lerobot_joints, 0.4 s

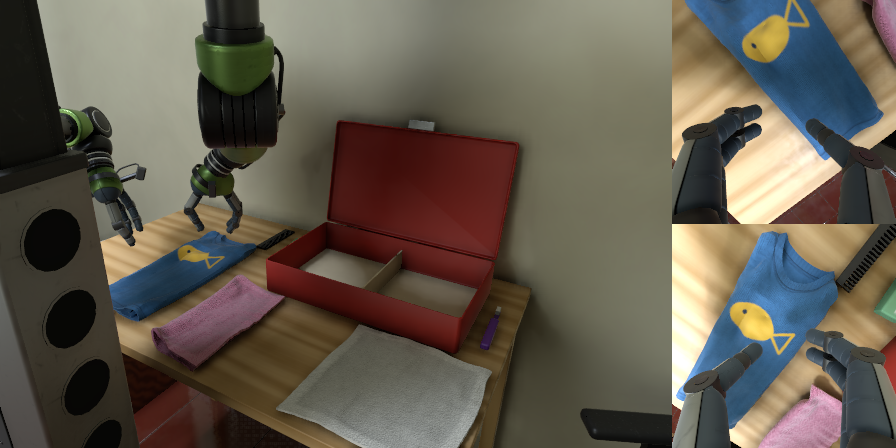R joints -30 2 77 45 -73 72, 412 62 106, 17 15 -97, 53 -85 -4, 48, tips 0 -33 146, 12 32 147, -12 32 147. L joints 17 -17 95 27 -112 15, 304 203 107, 17 -24 -96, -81 -59 1, 48, tips 0 33 146, 12 -32 147, -12 -32 147. Torso joints 816. Base. Camera -422 -531 527, 87 31 -39, 35 -94 2
{"right_j1.pos": -29.7, "right_j2.pos": 2.1, "right_j3.pos": 76.8, "right_j4.pos": 44.9, "right_j5.pos": -73.4, "right_j6.pos": 72.0, "right_grip.pos": 38, "right_thumb_x.pos": 0.0, "right_thumb_y.pos": -32.9, "right_thumb_z.pos": 145.6, "right_index_x.pos": 11.5, "right_index_y.pos": 31.9, "right_index_z.pos": 146.9, "right_middle_x.pos": -11.5, "right_middle_y.pos": 31.9, "right_middle_z.pos": 146.7, "left_j1.pos": 17.5, "left_j2.pos": -16.9, "left_j3.pos": 95.0, "left_j4.pos": 27.0, "left_j5.pos": -112.2, "left_j6.pos": 15.3, "left_grip.pos": 38, "left_thumb_x.pos": 0.0, "left_thumb_y.pos": 33.0, "left_thumb_z.pos": 145.8, "left_index_x.pos": 11.5, "left_index_y.pos": -32.3, "left_index_z.pos": 147.0, "left_middle_x.pos": -11.5, "left_middle_y.pos": -32.3, "left_middle_z.pos": 146.9, "t1.pos": 815.7, "forward.pos": 0.0, "left.pos": 0.0, "turn_left.pos": 0.0}

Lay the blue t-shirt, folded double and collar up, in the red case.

{"right_j1.pos": -29.4, "right_j2.pos": -0.6, "right_j3.pos": 78.6, "right_j4.pos": 42.3, "right_j5.pos": -81.7, "right_j6.pos": 55.8, "right_grip.pos": 37, "right_thumb_x.pos": 0.0, "right_thumb_y.pos": -33.1, "right_thumb_z.pos": 145.7, "right_index_x.pos": 11.5, "right_index_y.pos": 31.5, "right_index_z.pos": 146.9, "right_middle_x.pos": -11.5, "right_middle_y.pos": 31.6, "right_middle_z.pos": 146.7, "left_j1.pos": 13.0, "left_j2.pos": -11.5, "left_j3.pos": 89.3, "left_j4.pos": 20.7, "left_j5.pos": -113.1, "left_j6.pos": 1.4, "left_grip.pos": 39, "left_thumb_x.pos": 0.0, "left_thumb_y.pos": 32.7, "left_thumb_z.pos": 145.8, "left_index_x.pos": 11.5, "left_index_y.pos": -32.5, "left_index_z.pos": 147.0, "left_middle_x.pos": -11.5, "left_middle_y.pos": -32.6, "left_middle_z.pos": 146.9, "t1.pos": 815.7, "forward.pos": 0.0, "left.pos": -0.1, "turn_left.pos": 0.0}
